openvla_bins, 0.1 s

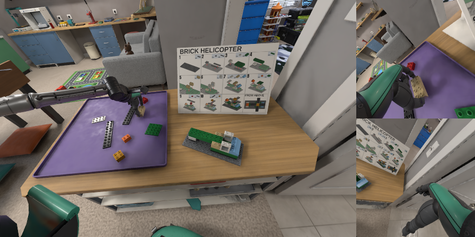R 395 -5 104, 8 70 71, 37 -68 63, 96, tips 15 -12 123, 21 106 124, 4 106 125, -13 107 122, -28 104 102. L -193 -45 662, 8 70 71, -1 72 -70, 37, tips 15 -12 124, 15 -84 125, 7 -44 65, -10 -41 58, -22 -41 53. Base. Camera 460, -8 -70 -71

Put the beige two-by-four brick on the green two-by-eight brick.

128 128 128 128 128 128 255 128 128 128 128 128 128 128 128 128 128 128 128 128 128 128 135 124 118 128 131 130 58 128 128 128 128 128 128 128 127 127 128 127 127 128 127 127 128 128 128
